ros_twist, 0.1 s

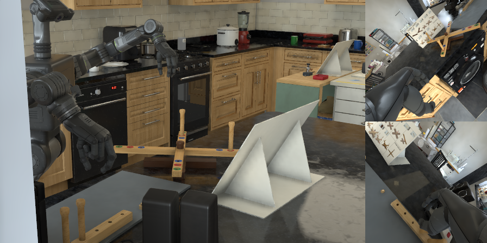R 364 -672 192, 1 0 -100, 99 -15 0, 29, tips 15 25 124, 24 69 126, 7 69 125, -10 40 66, -22 40 59. L 405 401 251, 0 -1 -100, -71 71 -1, 49, tips 15 -15 124, 24 -79 125, 7 -79 126, -10 -40 66, -21 -39 59. Camera 685 -1854 625, -9 96 -25, 100 9 1

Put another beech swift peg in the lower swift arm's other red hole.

right_twist: {linear: {x: -0.050, y: -0.218, z: -0.022}, angular: {x: 0.01, y: 0.05, z: -0.05}}
right_gripper: {position: 0.029}
right_thumb: {thumb_x: 0.000, thumb_y: 0.000, thumb_z: 0.000}
right_index: {index_x: 0.000, index_y: 0.000, index_z: 0.000}
right_middle: {middle_x: 0.000, middle_y: 0.000, middle_z: 0.000}
right_ring: {ring_x: 0.000, ring_y: 0.000, ring_z: 0.000}
right_little: {little_x: 0.000, little_y: 0.000, little_z: 0.000}
left_twist: {linear: {x: 0.000, y: 0.000, z: 0.000}, angular: {x: 0.00, y: 0.00, z: 0.00}}
left_gripper: {position: 0.050}
left_thumb: {thumb_x: 0.000, thumb_y: 0.000, thumb_z: 0.000}
left_index: {index_x: 0.000, index_y: 0.000, index_z: 0.000}
left_middle: {middle_x: 0.000, middle_y: 0.000, middle_z: 0.000}
left_ring: {ring_x: 0.000, ring_y: 0.000, ring_z: 0.000}
left_little: {little_x: 0.000, little_y: 0.000, little_z: 0.000}
